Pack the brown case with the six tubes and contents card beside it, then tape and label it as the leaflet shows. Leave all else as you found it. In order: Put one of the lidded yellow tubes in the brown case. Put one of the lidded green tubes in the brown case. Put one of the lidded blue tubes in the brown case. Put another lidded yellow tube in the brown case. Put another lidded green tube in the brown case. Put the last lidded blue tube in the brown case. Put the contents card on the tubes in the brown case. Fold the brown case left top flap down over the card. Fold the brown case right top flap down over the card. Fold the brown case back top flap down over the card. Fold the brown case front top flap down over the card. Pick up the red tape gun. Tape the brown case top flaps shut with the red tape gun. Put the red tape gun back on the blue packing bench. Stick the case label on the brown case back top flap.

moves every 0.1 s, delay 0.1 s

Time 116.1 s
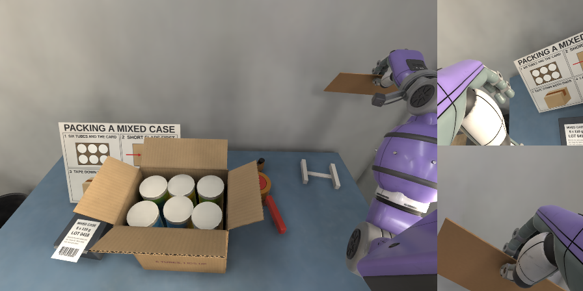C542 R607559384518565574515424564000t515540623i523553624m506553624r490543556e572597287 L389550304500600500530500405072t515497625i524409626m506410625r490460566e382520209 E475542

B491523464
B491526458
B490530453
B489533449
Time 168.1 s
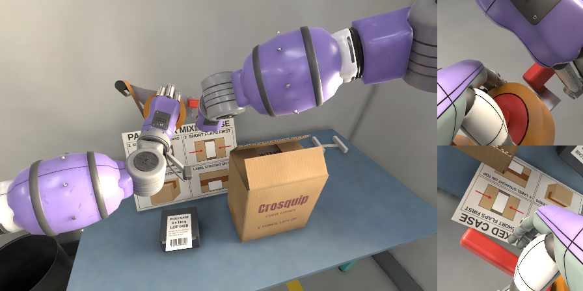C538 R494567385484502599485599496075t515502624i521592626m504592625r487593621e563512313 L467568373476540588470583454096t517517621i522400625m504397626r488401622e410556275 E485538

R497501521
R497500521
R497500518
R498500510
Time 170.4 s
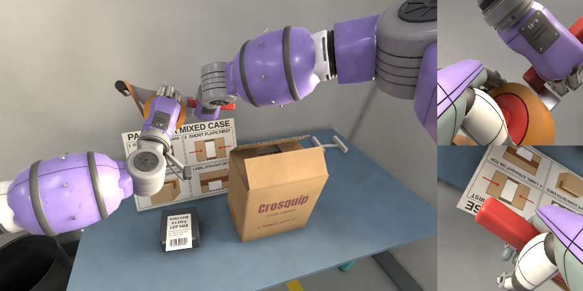C538 R492567396483502599485599496007t515529624i522549618m504553615r488551613e559514314 L467568373476540588470583454096t517517621i522400625m504397626r488401622e410556275 E485538

Ri498486491m501488490r502487490
Ri498489491m500489489r502488490
Ri499492492m499490489r502489489
Ri498491490m500491488r501490488
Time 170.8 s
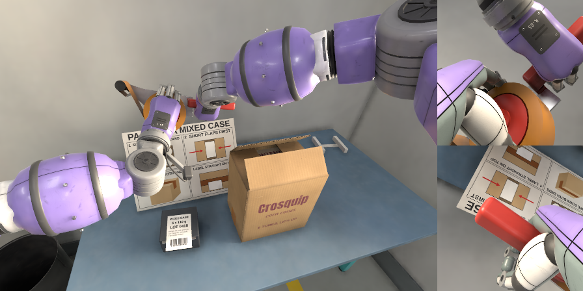C538 R492567396483502599485599496000t515527625i519535609m505538601r491535600e559514314 L467568373476540588470583454096t517517621i522400625m504397626r488401622e410556275 E485538

Ri499490489m500492488r501491488
Ri499490488m501493487r501493487
Ri500491488m501495488r501495488
Rt501507499m501498491r501495487
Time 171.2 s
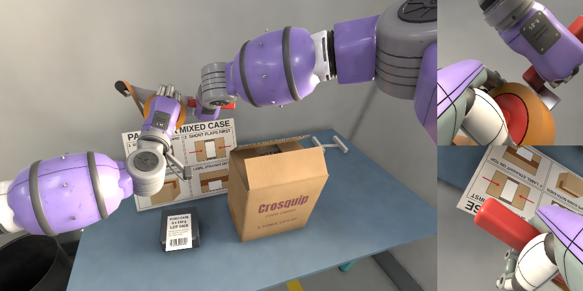C538 R492567396483502599485599496000t514524625i519529601m505529585r492526585e559514314 L467568373476540588470584454096t517517621i522399625m504397626r488401622e410556275 E485538

Rt502512498i500495492m500500493r501496487
Rt502516497m500501495r500496487
Rt505515497m500502494r500497487
Rt506513497i500495492m500502495r500498488
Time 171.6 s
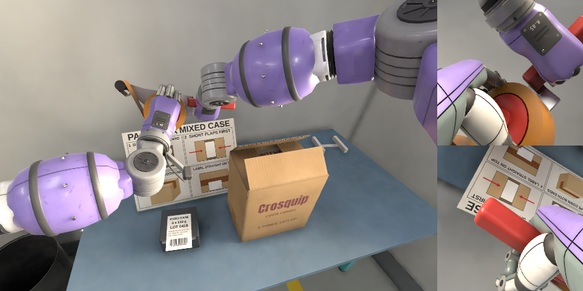C538 R492567396483502599486599496000t516527624i519529600m506529579r492525576e559514314 L467567373476540589470584454096t517517621i522399625m504397625r488401622e410556275 E485538

Ri500495492m500502495r500498488
hold
Rt509510497m500503495r500502496
Rt512510498r500503496
Rt514509497
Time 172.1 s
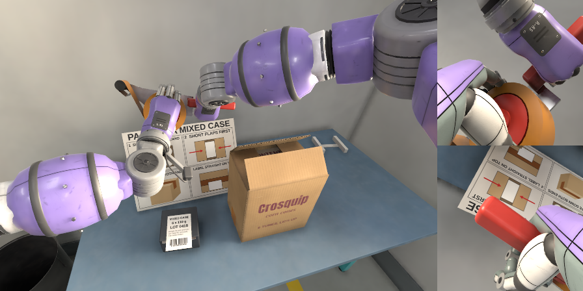C538 R492567396484502599487599496000t521529623i520530599m506533573r491529572e558514314 L467568373476540589470584454096t517517621i522400625m504397626r488401622e410556275 E485538

Rt512510498
Rt507512497i500495492r500500497 Lt495469503i498529502m501520500r500506501
Rt500513497m500500499r500501497 Lt498486503i499513502m501512500r500502501
Lt500501500i500500501m500500501r500499500
Li500499500m500499500
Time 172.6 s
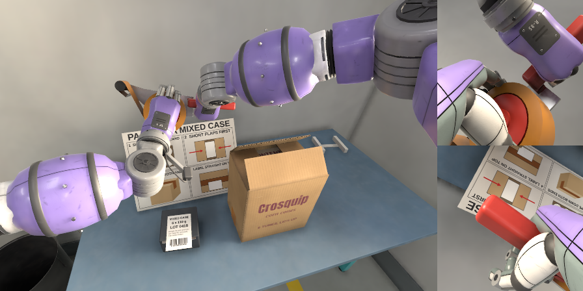C538 R492567396484502599486599496000t525529623i520530598m506533572r491531571e559514314 L467568373476540589470584454096t517517621i522398624m505396625r488400622e410556275 E485538

Rt500513497m500501498r500500497 Lt500501499m500499500r500499500
Rt498513497i500495492r500501497 Lt499499500i500499500m500498499r500497500
Rt497514497m500502497 Lt499500500i500497500m500496499r500496500
Rt498514497r500502497 Lt498501499i500490496m500491495r500490497
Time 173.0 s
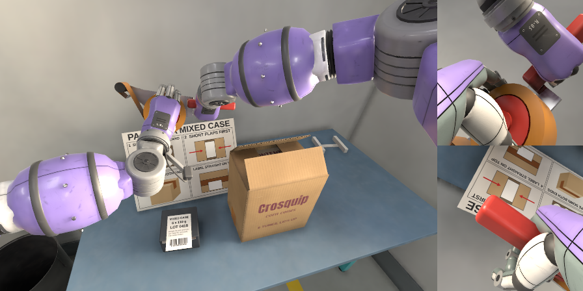C538 R492567396484502599486599496000t522530623i520531597m506533571r491532570e559514314 L467568373476540588470584454096t518523619i522395624m504394625r488397622e410556275 E485538

Rt500514497i500494493 Lt496505496i499487493m500486492r500486493
Rt502513497 L500500500t498507494i499486491m500487492r500484491
Lt497505494
Lt497503495i500492494
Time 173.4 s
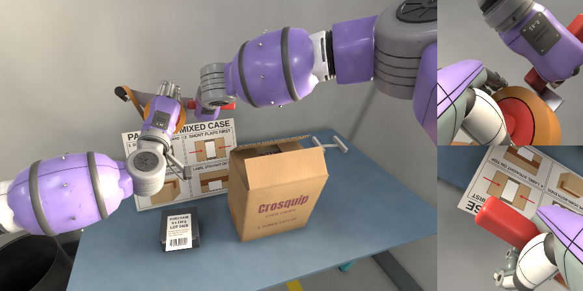C538 R492567396484501599486599496000t522531623i520532597m505534570r491534570e559514314 L467568373476540588470584454096t516530613i521381617m504379617r488380614e410556275 E485538

Lt498500499i500498498r500498498
L500498493t500497503
L499494483t501496503
L496490475
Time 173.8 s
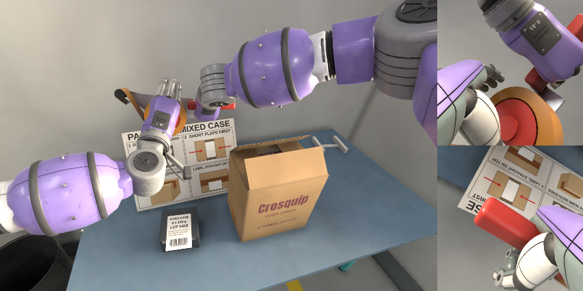C538 R492567396483501599487599497000t522531623i520532597m505534570r491534570e559514314 L467567370476540588470584454096t514529613i521379615m504378616r488378612e408556274 E485538

L492489473t501499501
L482488474e477491482
L470487476e471487476
Re499496499 L462487478e468486469
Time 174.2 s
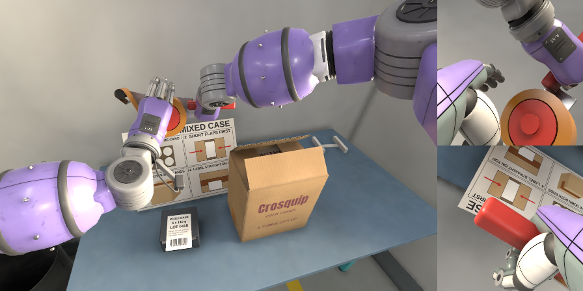C538 R492567396483501599487599497000t522531623i520532597m505534570r491534570e559514314 L462562360476540588470584454096t515527615i521379615m504378616r488378612e399553266 E485538

L459489479e469488465
L465489482e475489469
L475493487
L487496493
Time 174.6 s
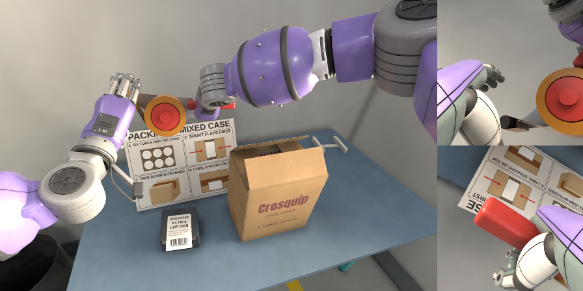C538 R492567396483501599487599496000t522531623i520532597m505534570r491534570e558514314 L446558352476540588470583454096t515527614i521379615m504378616r488378612e389548254 E485538

L494497498
hold
hold
hold
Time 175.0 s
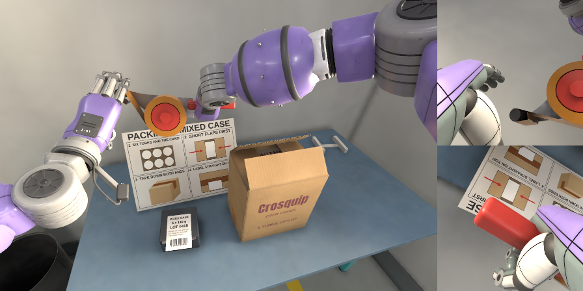C538 R492567396483501599487599497000t522531623i520532597m505534570r491534570e558513314 L444557351476540588470583454096t515527614i521379615m504378616r488378612e388548252 E485538

hold
hold
L501500500
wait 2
R495494499497501509500 Lt500499500i500503502m500502501r500501501
R489488499495503516500 Lt500495503i500509505m500508505r500506505
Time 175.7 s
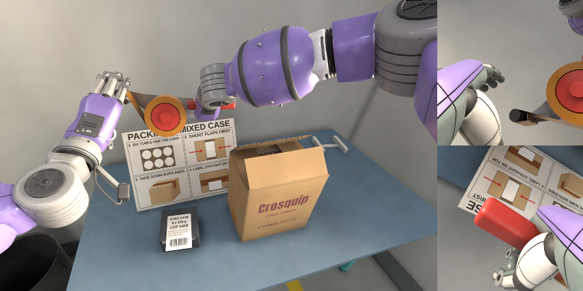C538 R492567396483501599486599496000t522531623i520532597m505534570r491534570e559514314 L445557351476540588470583454096t515527614i521379615m504378616r488378612e388548253 E485538

R486485499494504520500t503513497 Lt500488507i500514508m500513508r500512508
R486486498494503521500t502514497 Li500512507m500512507r499513508
R487485498494503521500 Lt500492505i500510506m500512505r499513505
R487484498494503521500t501515496 Lt500496502i500511503m500512502r500513502
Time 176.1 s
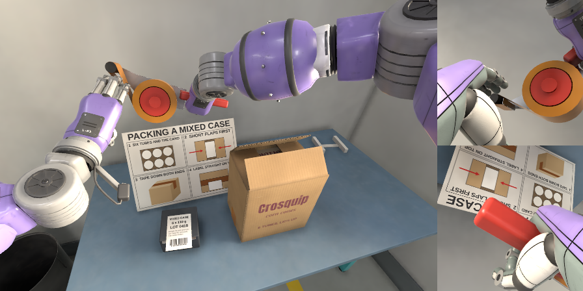C538 R487561395488504599460591491000t523530623i520532597m505534570r490534570e560515314 L445557351476540588470583454096t515517621i521392623m504391624r487390620e388548253 E485538

R487485498494503520500 Lt500494503i500511502m500511501r500511501
R486485498495503520500t501516496 Lt500490502i500510500m499512500r500512500
R486485498495503521500 Lt500488502m499511500r500505500
R487485498495503521500 Lt500487501i500502498m500505500r500505500
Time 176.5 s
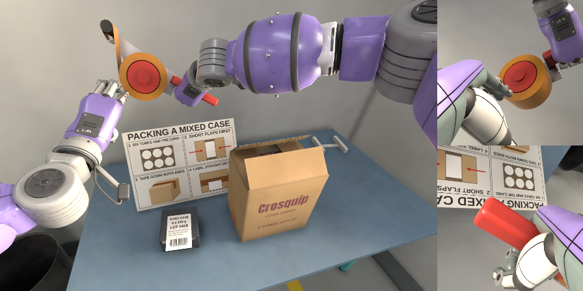C538 R481555395491508599437576488000t522531623i520532597m505534570r490534570e562517314 L445557351476540588470583454087t515509624i521408627m504406625r487406622e388548253 E485538

R489486499494503520500e502505501 Lt500490500m500503500r500504500
R489485499494503520500e502506501
R489486498495503520500e503508501 Lt500494501i500508500m500505500
R491487499495503520500 Lt500500499i500501500m500501500r500501500
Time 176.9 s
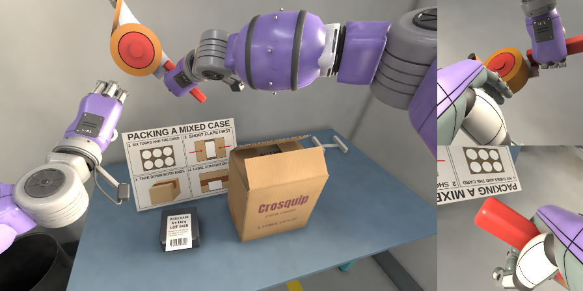C538 R476550394493513599418555487000t522531623i520532597m505534570r490534570e562520315 L445557351476540588470583454072t515497625i521408626m504411625r487410621e388548253 E485538

R493487500495503520500 Lt500494500i500502500m500502500
R495487500495504520500 Lt501480498i500508500m500505499
R496488500495504520500 Lt500498500i500501500m501500500
R497488500495503520500 Lt500506500i500498500m500497500
